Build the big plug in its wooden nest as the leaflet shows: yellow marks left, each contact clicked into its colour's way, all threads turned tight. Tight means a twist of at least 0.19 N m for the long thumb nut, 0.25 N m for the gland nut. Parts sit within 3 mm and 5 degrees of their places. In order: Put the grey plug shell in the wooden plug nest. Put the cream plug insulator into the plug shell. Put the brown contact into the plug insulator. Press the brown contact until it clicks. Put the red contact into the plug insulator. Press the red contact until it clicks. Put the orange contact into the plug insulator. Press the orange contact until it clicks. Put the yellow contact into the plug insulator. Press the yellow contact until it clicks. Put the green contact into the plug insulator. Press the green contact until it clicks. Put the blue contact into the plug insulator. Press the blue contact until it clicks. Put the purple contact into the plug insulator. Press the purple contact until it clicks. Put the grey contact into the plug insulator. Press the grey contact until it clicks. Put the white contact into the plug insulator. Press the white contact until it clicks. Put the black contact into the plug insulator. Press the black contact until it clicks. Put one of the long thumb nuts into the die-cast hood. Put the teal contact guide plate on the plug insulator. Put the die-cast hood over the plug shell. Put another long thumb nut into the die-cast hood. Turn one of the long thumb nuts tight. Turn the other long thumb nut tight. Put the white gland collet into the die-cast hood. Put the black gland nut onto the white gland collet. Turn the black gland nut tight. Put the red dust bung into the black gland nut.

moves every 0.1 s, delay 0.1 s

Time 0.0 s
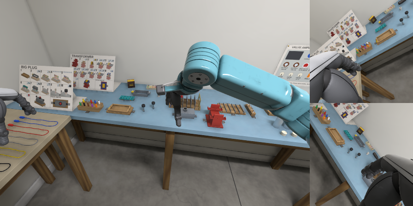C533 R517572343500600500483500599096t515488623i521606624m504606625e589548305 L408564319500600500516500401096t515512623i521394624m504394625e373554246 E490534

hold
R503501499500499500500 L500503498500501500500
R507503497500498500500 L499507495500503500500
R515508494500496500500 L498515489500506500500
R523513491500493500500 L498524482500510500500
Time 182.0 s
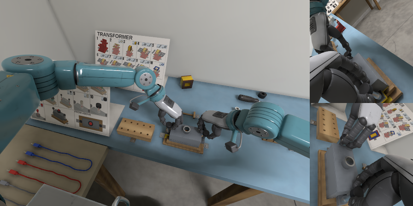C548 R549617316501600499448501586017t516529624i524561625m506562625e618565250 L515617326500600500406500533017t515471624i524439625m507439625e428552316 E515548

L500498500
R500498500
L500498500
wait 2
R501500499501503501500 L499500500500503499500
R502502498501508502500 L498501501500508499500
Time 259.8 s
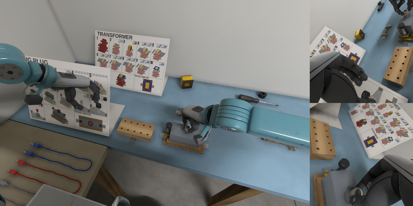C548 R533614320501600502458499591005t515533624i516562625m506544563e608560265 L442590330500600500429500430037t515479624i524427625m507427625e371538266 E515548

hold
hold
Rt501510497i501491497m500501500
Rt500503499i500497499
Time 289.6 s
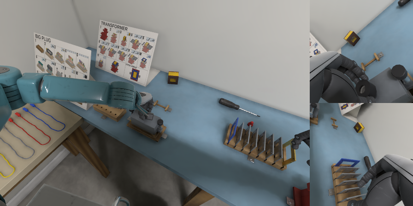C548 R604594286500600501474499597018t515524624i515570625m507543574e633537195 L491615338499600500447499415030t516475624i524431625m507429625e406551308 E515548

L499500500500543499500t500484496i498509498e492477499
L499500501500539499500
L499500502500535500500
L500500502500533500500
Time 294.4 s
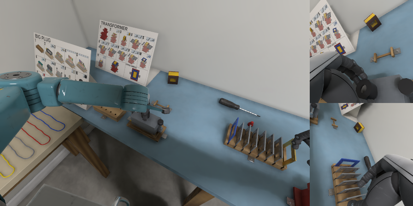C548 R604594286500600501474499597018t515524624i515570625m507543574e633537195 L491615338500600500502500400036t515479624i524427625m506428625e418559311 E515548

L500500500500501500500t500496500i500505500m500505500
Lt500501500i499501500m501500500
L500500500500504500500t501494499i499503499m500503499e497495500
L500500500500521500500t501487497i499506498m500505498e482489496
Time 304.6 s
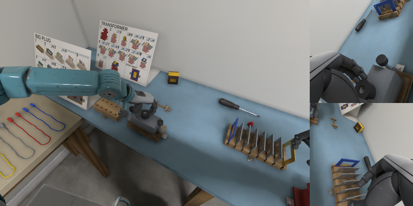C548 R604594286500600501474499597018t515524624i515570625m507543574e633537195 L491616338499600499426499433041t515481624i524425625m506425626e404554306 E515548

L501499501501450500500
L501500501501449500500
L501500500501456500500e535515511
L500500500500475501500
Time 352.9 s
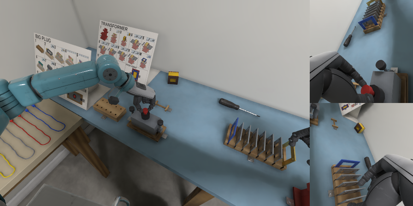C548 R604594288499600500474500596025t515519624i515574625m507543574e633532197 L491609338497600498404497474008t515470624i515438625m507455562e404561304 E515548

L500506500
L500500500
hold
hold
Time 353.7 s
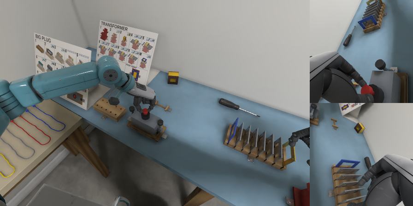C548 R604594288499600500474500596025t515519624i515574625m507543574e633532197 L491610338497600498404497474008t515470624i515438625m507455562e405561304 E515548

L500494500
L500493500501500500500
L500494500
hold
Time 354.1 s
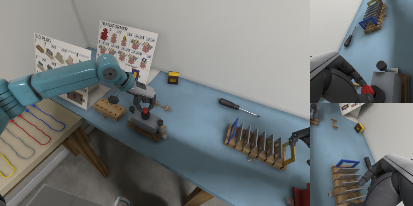C548 R604594288499600500474500596025t515519624i515574625m507543574e633532197 L492607338497600499403497474008t515470624i515438625m507455562e404560304 E515548

hold
hold
L499501500500500499500
L499502500
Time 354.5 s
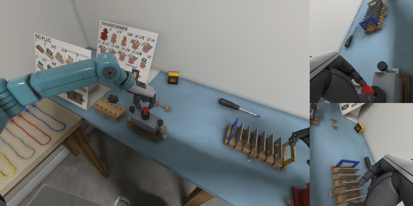C548 R604594287499600500474500596025t515519624i515574625m507543574e633532197 L491607338497600499403497474008t515470624i515438625m507455562e404560304 E515548

L499504500499500499500
L499505500
L500505500
L500505500
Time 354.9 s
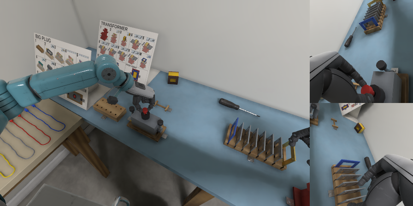C548 R604594287499600500474500596025t515519624i515574625m507543574e633532197 L491609338498600498403498474008t515470624i515438625m507455562e404561304 E515548

L500505500
L500505500
L500505500
L500505500
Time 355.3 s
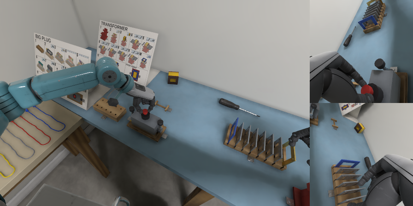C548 R604594287499600500474500596025t515519624i515574625m507543574e633532197 L491611338498600498403498474008t515470624i515438625m507455562e404562303 E515548

hold
hold
hold
Lt501495499i501505499
Lt499500500i500501500
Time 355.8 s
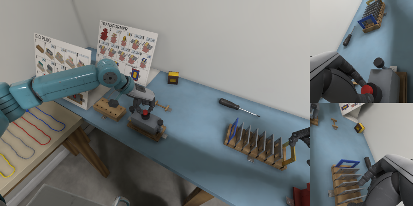C548 R604594288499600500474500596025t515519624i515574625m507543574e633532197 L491612338498600498403498474008t515470624i515438626m507455562e404562303 E515548

Lt500501500i500499500
Lt500502500i500499500
Lt500502500i500498500
Lt500503500i500497500
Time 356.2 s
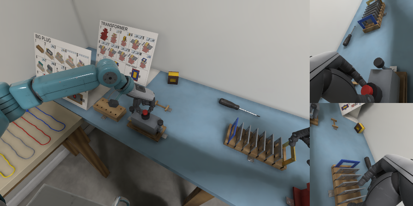C548 R604594287499600500474500596025t515519624i515574625m507543574e633532197 L491612338498600498403498474011t515472624i515436626m507455562e404562303 E515548

Lt500508500i500491500m500501504
Lt500513500i500486500
Lm500502508
Lm500501507
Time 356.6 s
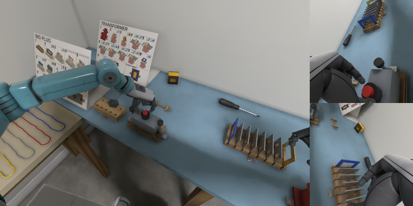C548 R604594287499600500474500596025t515519624i515574625m507543574e633532197 L491612338498600498403498474027t515483624i515424626m507457567e404562303 E515548

Lm500500506
Lm500499504
hold
hold
hold
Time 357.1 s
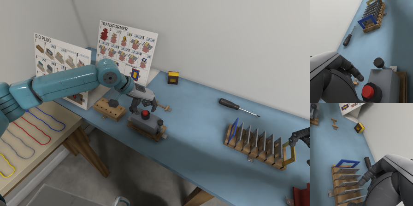C548 R604594287499600500474500596025t515519624i515574625m507543574e633532197 L491612338498600498403498474032t515486624i515421626m507457574e404562303 E515548

hold
L500498500
L500493500
L499485500
L498475500
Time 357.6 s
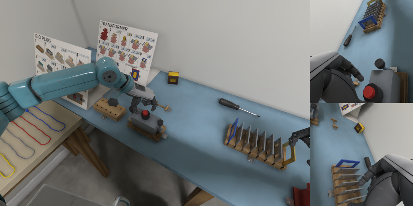C548 R604594287499600500474500596025t515519624i515574625m507543574e633532197 L491608338498600498403498474032t515486624i515421626m507457574e404561304 E515548

L488471501500500499500
L471475502
L459480503501500499500
L455483503
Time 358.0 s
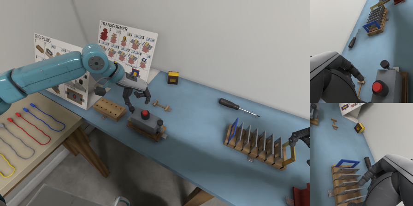C548 R604594288499600500474500596025t515519624i515574625m507543574e633532197 L480598339500600499404499474032t515486624i515421626m507457574e395555299 E515548

L458485503
L463487503500500500500
L471490503
L481493502500500500500
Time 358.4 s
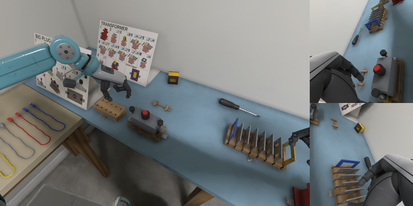C548 R604594288499600500474500596025t515519624i515574625m507543574e633532197 L464592340500600500403500474032t515486624i515421626m507457574e386550291 E515548

L490496501
hold
hold
hold
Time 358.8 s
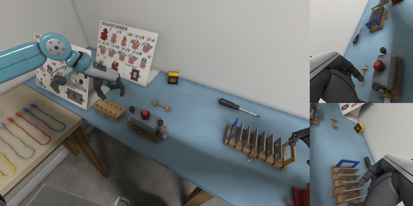C548 R604594287499600500474500596025t515519624i515574625m507543574e633532197 L462591341500600500403500474032t515486624i515421626m507457574e385549290 E515548

hold
hold
hold
hold
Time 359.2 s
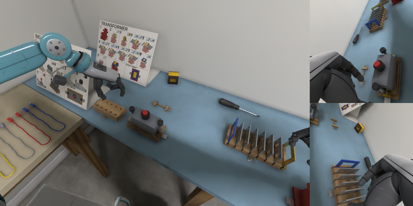C548 R604594288499600500474500596025t515519624i515574625m507543574e633532197 L462591341500600500403500474032t515486624i515421626m507457574e385549290 E515548

hold
hold
hold
hold
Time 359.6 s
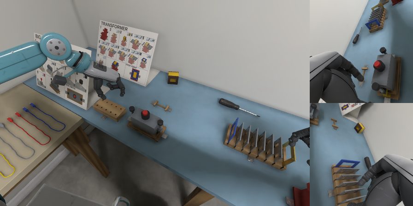C548 R604594288499600500474500596025t515519624i515574625m507543574e633532197 L462591341500600500403500474032t515486624i515421626m507457574e385549290 E515548

done
